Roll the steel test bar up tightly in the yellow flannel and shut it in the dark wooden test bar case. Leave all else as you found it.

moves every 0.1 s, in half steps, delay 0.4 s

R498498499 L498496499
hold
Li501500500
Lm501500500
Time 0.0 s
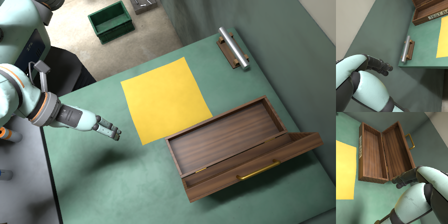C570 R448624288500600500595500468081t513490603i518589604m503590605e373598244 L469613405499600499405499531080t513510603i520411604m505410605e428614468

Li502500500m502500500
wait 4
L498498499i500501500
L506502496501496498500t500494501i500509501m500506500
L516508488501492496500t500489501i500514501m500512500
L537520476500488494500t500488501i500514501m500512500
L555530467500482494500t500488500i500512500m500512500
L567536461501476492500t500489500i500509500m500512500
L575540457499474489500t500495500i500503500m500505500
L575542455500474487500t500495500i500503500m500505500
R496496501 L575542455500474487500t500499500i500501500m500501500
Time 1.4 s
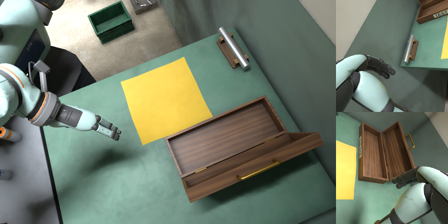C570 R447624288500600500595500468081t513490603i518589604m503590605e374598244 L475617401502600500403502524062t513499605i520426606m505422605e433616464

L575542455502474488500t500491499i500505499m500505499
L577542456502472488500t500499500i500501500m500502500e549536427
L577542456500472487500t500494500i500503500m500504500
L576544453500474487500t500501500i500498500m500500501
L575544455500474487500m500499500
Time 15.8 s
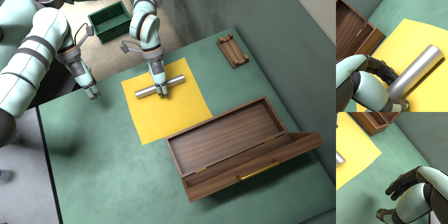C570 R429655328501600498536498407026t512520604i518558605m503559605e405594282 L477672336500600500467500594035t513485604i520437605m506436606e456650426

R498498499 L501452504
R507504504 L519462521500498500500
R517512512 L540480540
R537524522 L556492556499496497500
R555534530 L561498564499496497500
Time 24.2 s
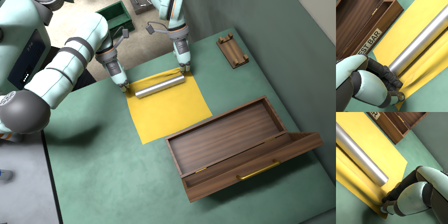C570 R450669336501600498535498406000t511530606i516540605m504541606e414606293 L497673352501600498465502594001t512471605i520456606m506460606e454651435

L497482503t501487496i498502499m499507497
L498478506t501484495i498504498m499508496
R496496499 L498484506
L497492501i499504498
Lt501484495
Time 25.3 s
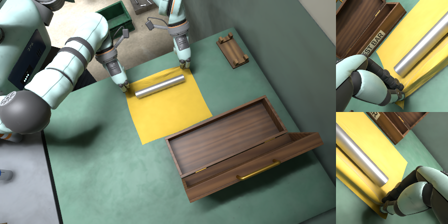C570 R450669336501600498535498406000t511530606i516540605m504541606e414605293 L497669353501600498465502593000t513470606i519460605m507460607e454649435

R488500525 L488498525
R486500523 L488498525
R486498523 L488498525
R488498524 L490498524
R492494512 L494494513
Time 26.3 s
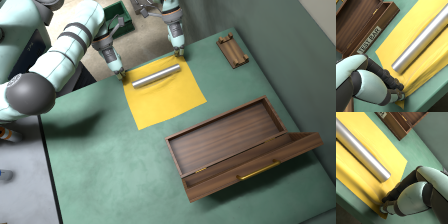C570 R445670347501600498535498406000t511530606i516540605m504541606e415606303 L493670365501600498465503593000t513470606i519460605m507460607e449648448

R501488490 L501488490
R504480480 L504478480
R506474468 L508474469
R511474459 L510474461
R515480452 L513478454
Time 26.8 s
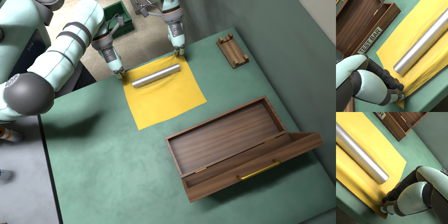C570 R446669347501600498535498406000t511530606i516540605m504541606e415605302 L493669365501600498465502593000t513470606i519460605m507460607e450648447

R516490450 L516488450
R515502452 L515500452
R513512458e503520463 L513510458
R509520467502500501500 L510520468503500499500e507518458
R505526478504500501500 L505524477
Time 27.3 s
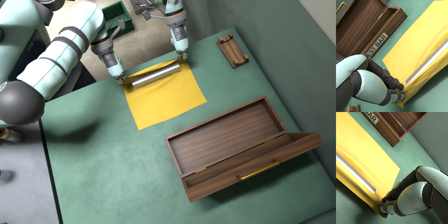C570 R449663337501600498535498406000t511530606i516540605m504541606e412601293 L496663355501600498465502594000t513470606i519460605m507460607e455645435

R502528486 L502528486502500501500
R501524492 L500524494
R497514497 L499516497
R496504501 L497506501
hold
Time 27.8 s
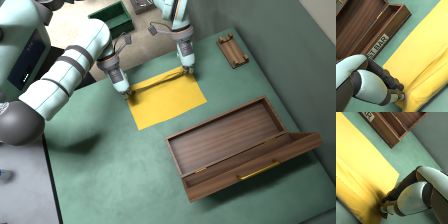C570 R453668328500600500535500406000t511530606i516540605m504541606e413605286 L500668346501600499465501594000t513470606i519460605m507460607e456648427

R498498499
hold
hold
hold
Rt502516495i501493497m499496497 Lt500489496i499502499m499504497
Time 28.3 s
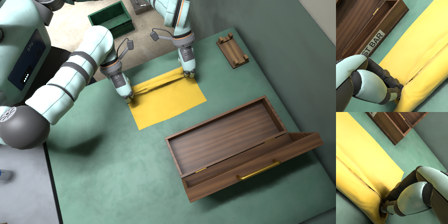C570 R453672327500600500535500406000t511530606i516540605m504541606e414608285 L500672345500600500465500594000t513467605i519461605m506462606e456650426

R499500497t502508497i501500500m499502499 L499498497t500496498i501496500m499496499
R499500496t501498498i502511501m499512500 L499498496t500505499i502489501m500488500
R500498494t501494499i501515502m500515501 L499498496t499509499i502485501m500485500
Rt501492499i501515500m500511499 L497496495t499510500i500489500
R497494495i500508499 L497492495i500493499m499493500
R497484495t500497500i500502499 L497484495t500503501i499497500m499497500
R499472497 L497474497
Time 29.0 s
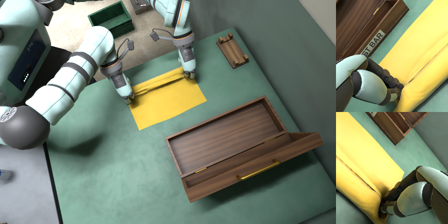C570 R453672327500600500535500406000t512531605i517542606m503544606e414608285 L500672345500600500465500594000t513467604i520457606m506458605e456650426

R498462499 L496464499i500499500
R495452496t500501500 L492456499
R482436486 L468458507491500501500
R469422473 L442464517484498505500
R460420466 L424472522479498508500
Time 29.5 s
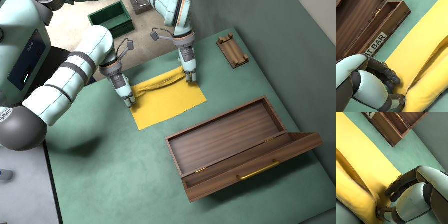C570 R454669326500600500535500406019t513523604i518555605m503555605e413606284 L501669344500600500465500594018t512476605i520446605m505446605e457648425

R457422463 L417482522476500509500
R455422463e453462464 L431490518481500507500
R457426463 L451494514487500506500
R466440468 L473496506
R474456477
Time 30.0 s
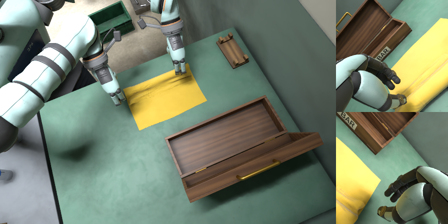C570 R448652321500600500535500406019t513524604i518555605m503555605e404594279 L490660346498599489464509593018t513476605i520445605m505446605e455646434

R485476489
hold
R498496499
L498496499498500499500
hold
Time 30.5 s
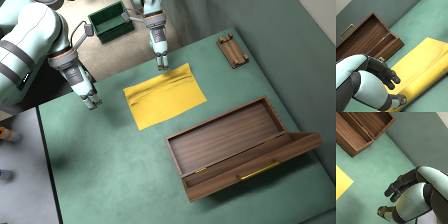C570 R438635313500600500535500406019t513524604i518555605m503555605e391584271 L479659349494598479463517591018t513476605i520445605m505446605e451649443

hold
R498498499
Lt513494499i501491501m500495502
Lt533480492i502466498m501476504
Lt541465480i502451489m500449497
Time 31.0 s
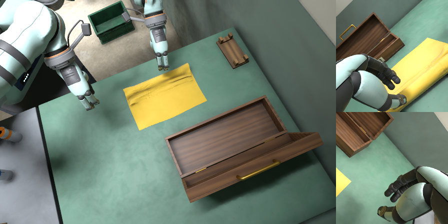C570 R438634312500600500535500406019t513524604i518555605m503555605e390583271 L479659349494597478463518591018t513476605i520445605m505446605e451649443

Lt530454468i501448477m499440484
Lt503452462i500470482m498451477
Lt491468475i500486489
Li500492493m499489490
Lt493496498i500495495
Rt500497500i500503500m500503500 L496498501t496499500
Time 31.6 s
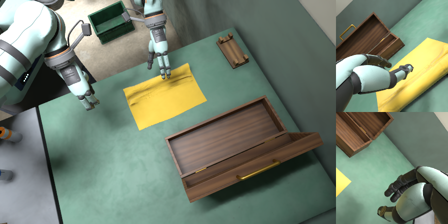C570 R438634312500600500535500406019t513524604i518555605m503555605e391584271 L479659349494597478463518591034t560437581i522391592m505389600e451649443

Rt500491500i500509500m500509500 L491506503497500501500
Rt500487500i500512500m500512500 L480516508491498503500i500499499
Rt500490500 L465532516481496507500t501499499
L451546522474496508500
L446552525472496510500
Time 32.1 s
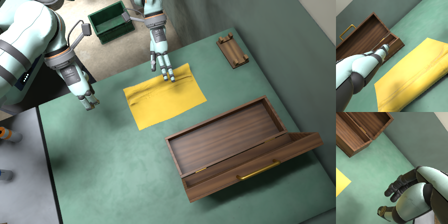C570 R438634312500600500535500406020t513524604i518555605m503556605e391584271 L479659349494597478463518591025t547413563i522380582m504371586e451649443

L448552525473494512500
L458538518480496510500e452554533
L474522510488498505500
L487510502495500503500
hold
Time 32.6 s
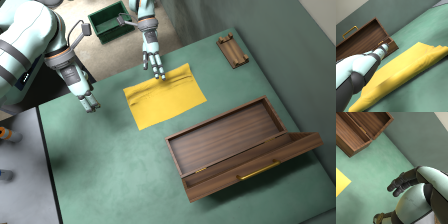C570 R438634312500600500535500406043t512512605i518567605m503567605e391584271 L469669353489591461459532585025t547413562i522379581m504371586e442661456

hold
hold
L496508501500498500500
L494520500500496500500
L496522499
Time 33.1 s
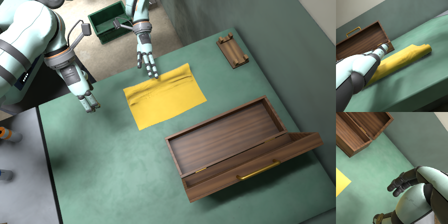C570 R438634312500600500535500406044t512511605i518567605m503568605e391583271 L463675356485586451455539581025t547413562i522379581m504371586e434669461

L499516496
L502510488
L505506478m499502502
L512506464
L518506449m498504505
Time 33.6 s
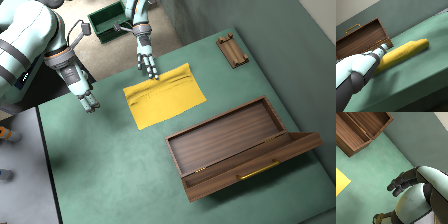C570 R438634312500600500535500406044t512511605i518567605m503568605e391583271 L463679356486586450453538580025t547413562i522379581m504370585e432671462

L521506442i500501501m498505505
L521506442m498506506
L521506442m498505506
L521506442m498504504
L521506442m498504505
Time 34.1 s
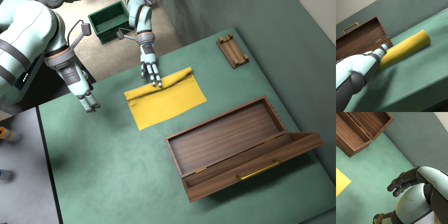C570 R438634312500600500535500406044t512511605i518567605m503568605e391583271 L466681348486586450454539580026t547413562i523379581m505368582e436674454

L521506442m498504505
L522506440m498504505
L519502441m498503503
L519500441m499500501
L520500443t499500501m500498498
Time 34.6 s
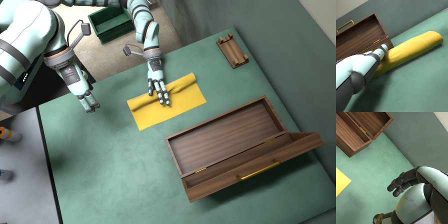C570 R438634312500600500535500406044t512511605i518567605m503568605e391583271 L473683331486586450454539580023t547412562i523380582m504372586e444677435

L513502458m502497496
L507502473t499500501m502498497
L502494488t500501501
L498482499
L491466516t499500501
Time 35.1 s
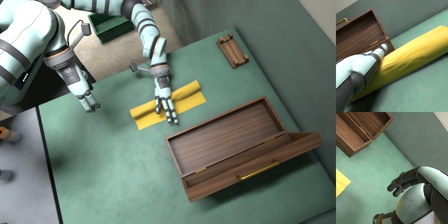C570 R438634312500600500535500406044t512511605i518567605m503568605e391583271 L478682318486586451454538580023t547412562i523380582m502373588e448675423

L481456538
L470468568t500499499
L464486587e480506582
L465496581t501500499
L473498563
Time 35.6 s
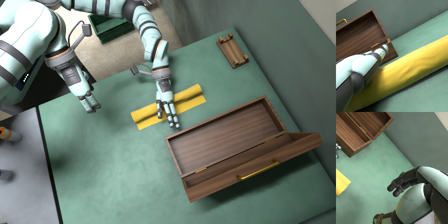C570 R438634312500600500535500406044t512511605i518567605m503568605e391583271 L479679315486586451454538580024t547413563i523380582m504374589e450673421

L485498535t499500500
hold
hold
L498498499
Lt501500500
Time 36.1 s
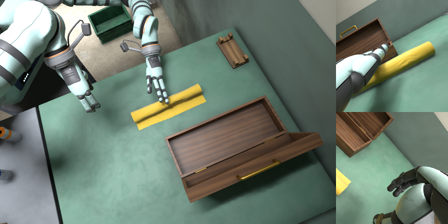C570 R438634312500600500535500406044t512511605i518567605m503568605e390583271 L471675335487586450453539580023t547413562i523380582m504374589e445673440

hold
L497504501
L497516501
L498522499
L499520497
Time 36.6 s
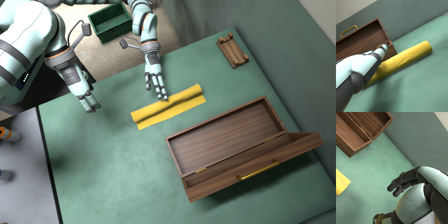C570 R438634312500600500535500406044t512511605i518567605m503568605e391583271 L471675336486586451454538580023t547413562i523380582m504374589e445672442

L500516494m499498497
L503512484m498499498
L509508473m497500499
L513508460m496501501
L515508452m496502502
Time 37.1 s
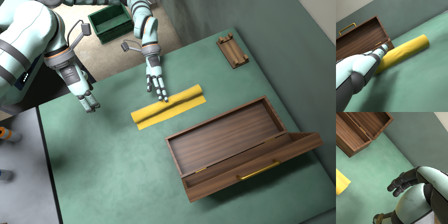C570 R438634312500600500535500406044t512511605i518567605m503568605e391583271 L471680336487585450454539579025t547413562i523380582m506369583e443675442

L516508450m495503503
L518508451m495504504
L518510451m495505504
L513510458
L510508470
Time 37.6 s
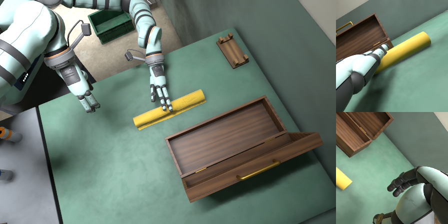C570 R438634312500600500535500406044t512511605i518567605m503568605e391584271 L475681326487585450454540579027t547413562i523379581m505367580e446677431

L506498483m497505504
L500486494m498505504
R503500499501500498500 L498476499
R509506497501500496500 L496470505m501501502
R525516493501500492500 L499462508503500499500m502498501
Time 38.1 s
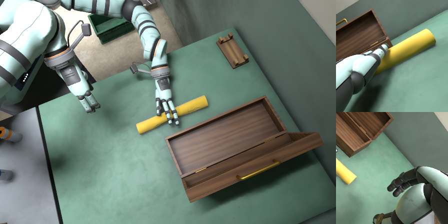C570 R438634312500600500535500406044t512511605i518567605m503568605e391584271 L478682317487586450454539580025t547413562i523379581m503371583e448676423

R544530487502500488500 L508448509507500498500m502498501
R561542482503498484500 L525448506516502495500
R571550481502498482500 L544458500528504492500m501499499
R576554480502500480500 L554466496532506491500
R576554480503500478500 L556466495533506490500
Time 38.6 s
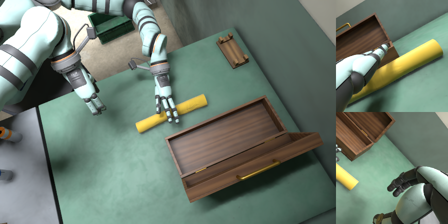C570 R443637311504600501535499406044t512511605i518567605m503568605e392585271 L479675318487587452454538580023t547413562i523380581m502373587e450672422

R569554487504498482500e536560493 L554468496533504490500
R558556497502498488500e539562502 L549470497531504489500
R544548506501500492500 L537476497524504491500
R529532509 L523482499515502492500
R513516506 L512488502508500494500
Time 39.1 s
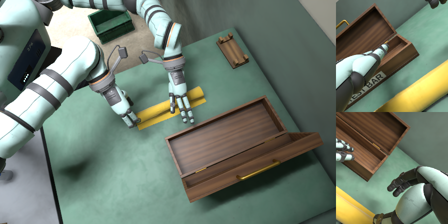C570 R464652306520598503535496407044t513511605i518567605m503568605e401597268 L493666318492597477460518590024t547413562i523380581m503372586e456654413

L502494501
hold
L497498501500500500500
L497498501
hold
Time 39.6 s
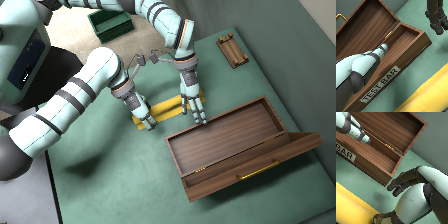C570 R473662307525597504535495407044t513511605i518567605m503568605e407607270 L501662318497600493463505593024t547413562i523380581m504372586e457642401

hold
hold
R499496502
hold
R497496501
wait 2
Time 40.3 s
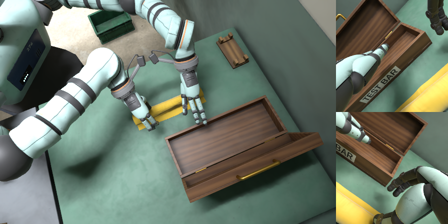C570 R473662307525597504535495407044t513511605i518567605m503568605e407607270 L501662318497600493463505593024t547413562i523380581m504372586e457642401

hold
Lt509507504i500504505m500501502
Lt519528517i499509510m501510509
Lt512553533i498521518m501523516
Lt483572538i498523517m502534516
Lt451574526
Lt457550511i499513506m501517504
Lt470527499
